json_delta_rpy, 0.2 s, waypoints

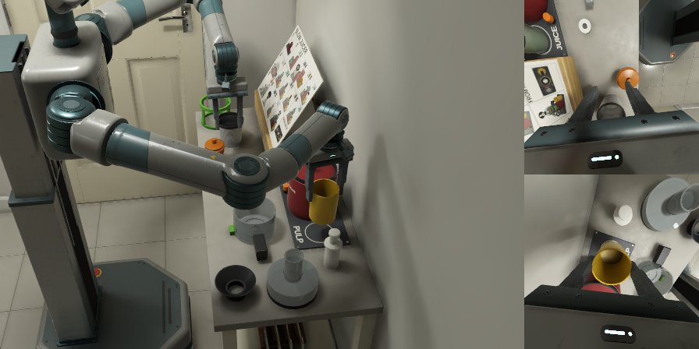R 710 -202 178, 0 0 -100, -98 -18 0, 83. L 474 207 162, 0 0 -100, -100 -4 0, 64. Base. Camera 354 -1388 1242, 11 77 -63, 99 -14 0

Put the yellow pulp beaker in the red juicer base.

{"right": {"position": {"x": -2.1, "y": 13.0, "z": -46.0}, "rotation": {"roll": -0.1, "pitch": 0.0, "yaw": -2.5}, "grip": 0.57}, "left": {"position": {"x": -8.2, "y": 12.9, "z": -3.9}, "rotation": {"roll": 0.2, "pitch": 0.3, "yaw": 0.1}}}
